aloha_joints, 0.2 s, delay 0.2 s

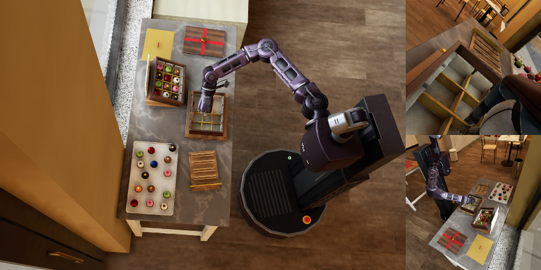R joints 81 73 -102 85 133 -54 -80, 451 -317 847, 2 8 -100, 32 94 8, 0, tips 13 31 105, 14 46 106, 5 37 58, -9 35 51, -18 33 47. Torso joints 624. Base. Camera 760 400 2683, -14 -32 -94, -98 20 8
[1.410, 1.278, -1.776, 1.492, 2.325, -0.945, -1.402, 0.00, 0.013, 0.031, 0.105, 0.014, 0.046, 0.106, 0.005, 0.037, 0.058, -0.009, 0.035, 0.051, -0.018, 0.033, 0.047, 0.624, 0.000, 0.000, 0.000]

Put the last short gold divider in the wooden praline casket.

[1.510, 1.293, -1.735, 1.577, 2.244, -1.016, -1.235, 0.08, 0.013, 0.025, 0.104, 0.013, 0.053, 0.105, 0.005, 0.037, 0.061, -0.009, 0.034, 0.055, -0.018, 0.033, 0.049, 0.624, 0.000, 0.000, 0.000]
